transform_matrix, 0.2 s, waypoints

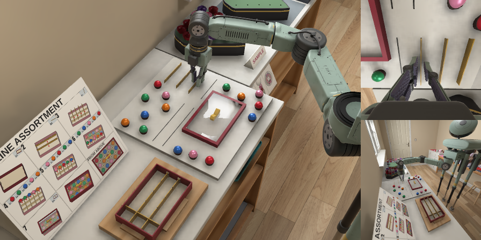R 792 -184 39, 0 0 -100, 100 -2 0, 14. Base. Camera 221 900 1183, 34 -57 -75, -86 -51 0
matrix: 0.016 1.000 0.000 0.792 1.000 -0.016 0.004 -0.184 0.004 0.000 -1.000 0.039; gripper: 0.014
base: 0.000 0.000 0.000

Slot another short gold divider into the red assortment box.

matrix: 0.016 1.000 0.000 0.792 1.000 -0.016 0.004 -0.183 0.004 0.000 -1.000 0.039; gripper: 0.000
